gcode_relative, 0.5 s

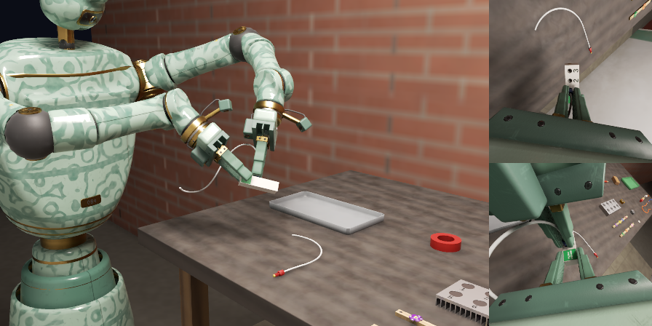R 612 84 147, 70 29 -65, 69 -53 50, 24. L 624 114 153, 22 -55 -80, 48 -65 58, 9. Camera 1296 -704 436, -64 73 -24, 76 65 -1

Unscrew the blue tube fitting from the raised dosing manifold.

T1 G91 G1 X0.0 Y0.0 Z0.0 A0.0 B0.0 C0.0 S0.0
T2 G91 G1 X-0.7 Y1.7 Z2.6 A2.2 B34.7 C50.1 S0.0
